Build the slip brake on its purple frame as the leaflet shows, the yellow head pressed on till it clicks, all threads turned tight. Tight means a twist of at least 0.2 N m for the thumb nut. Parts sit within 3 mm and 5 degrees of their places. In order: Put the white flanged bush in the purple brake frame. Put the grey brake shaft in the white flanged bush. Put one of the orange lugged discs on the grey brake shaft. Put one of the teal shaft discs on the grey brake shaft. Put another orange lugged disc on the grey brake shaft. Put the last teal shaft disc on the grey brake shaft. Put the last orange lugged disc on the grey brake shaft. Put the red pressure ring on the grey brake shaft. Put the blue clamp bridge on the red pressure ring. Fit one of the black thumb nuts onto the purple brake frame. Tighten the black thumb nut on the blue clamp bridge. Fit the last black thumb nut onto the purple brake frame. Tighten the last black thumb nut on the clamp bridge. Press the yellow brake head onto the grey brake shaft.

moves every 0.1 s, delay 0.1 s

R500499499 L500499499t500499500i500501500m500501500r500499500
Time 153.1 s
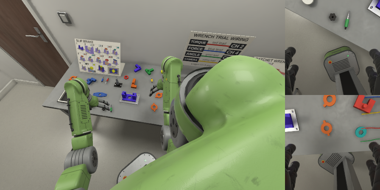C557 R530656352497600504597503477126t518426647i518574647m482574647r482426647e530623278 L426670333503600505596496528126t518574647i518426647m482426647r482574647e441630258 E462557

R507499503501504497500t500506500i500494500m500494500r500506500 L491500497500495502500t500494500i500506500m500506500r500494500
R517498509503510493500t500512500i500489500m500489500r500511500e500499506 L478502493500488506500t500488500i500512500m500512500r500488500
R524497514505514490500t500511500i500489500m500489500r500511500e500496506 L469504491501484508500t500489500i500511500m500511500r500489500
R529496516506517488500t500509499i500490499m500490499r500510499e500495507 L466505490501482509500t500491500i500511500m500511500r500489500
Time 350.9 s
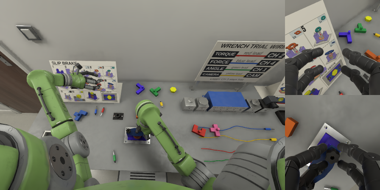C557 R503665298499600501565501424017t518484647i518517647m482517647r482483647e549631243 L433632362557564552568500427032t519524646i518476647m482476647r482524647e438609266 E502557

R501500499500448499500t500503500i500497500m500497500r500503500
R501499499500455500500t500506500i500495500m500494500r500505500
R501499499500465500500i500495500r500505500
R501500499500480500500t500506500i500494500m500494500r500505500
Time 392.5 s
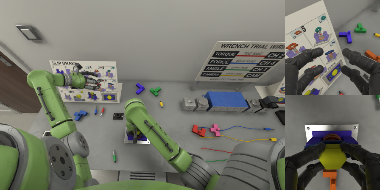C557 R491663298498600500400498502023t519482645i518520646m482521646r482480646e546621246 L433632362557564552568500427032t519524646i518476647m482476647r482524647e438608265 E502557

hold
R501501499
R501504499
R501506499
R501505499
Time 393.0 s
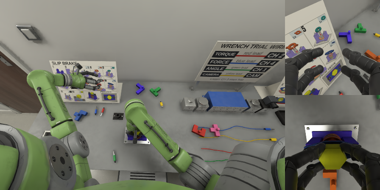C557 R491665298498600500400498502023t519482645i518520646m482521646r482480646e546622246 L433632362557564552568500427032t519524646i518476647m482476647r482524647e438608265 E502557

R501503499
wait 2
Rt500515494i500478491m500478491r500522491
Rt500499500i500499500m500499500r500501500
Ri500501500m500501500r500499500
Rt500499500m500501500r500499500
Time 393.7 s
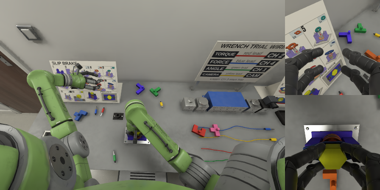C557 R491665298498600500400498502025t520481645i518521646m482522646r482479646e546622246 L433632362557564552568500427032t519524646i518476647m482476647r482524647e438608265 E502557

Rt500499500i500501500m500501500r500499500
Rt500498500i500501500m500502500r500498500
Rt499492500i500507500m500506500r500493500
Ri500508500m500507500
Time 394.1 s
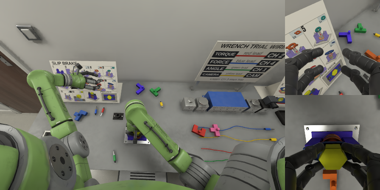C557 R491666298498600500400498502031t519478646i518524646m482525646r482476646e546622246 L433632362557564552568500427032t519524646i518476647m482476647r482524647e438608265 E502557

Rt499495500i500505500m500504500
Rt500498500
R501495499t500499501
R501486499r500500501
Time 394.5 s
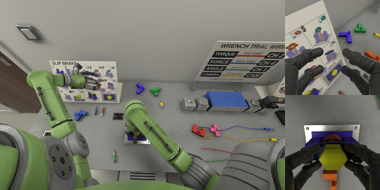C557 R491666298498600500400498502043t519471646i518530646m482530646r482471646e546622246 L433632362557564552568500427032t519524646i518476647m482476647r482524647e438608265 E502557

R497482506499503500500
R490484520497507500500
R486487536495512500500t500494500i500506500m500506500r500494500
R487489549493515501500t500488500i500511500m500511500r500488500
